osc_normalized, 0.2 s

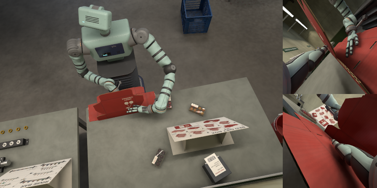R 361 26 762, 25 31 -92, 86 37 36, 25, tips 46 87 63, 22 119 83, 4 130 85. L 505 110 854, -5 -42 -91, 11 90 -42, 25, tips 46 -87 62, 22 -120 81, 3 -129 86. Base. Camera 971 171 2096, -44 -1 -90, 16 98 -9

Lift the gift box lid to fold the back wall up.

[0.000, 0.000, 0.000, 0.000, 0.000, 0.000, 0.76, 0.000, 0.000, 0.000, 0.000, 0.000, 0.000, 0.000, 0.000, 0.000, -0.148, 0.002, -0.030, 0.059, -0.006, -0.033, 0.35, 0.000, 0.000, 0.000, 0.000, 0.000, 0.000, 0.000, 0.000, 0.000, 0.000, 0.000, 0.000]
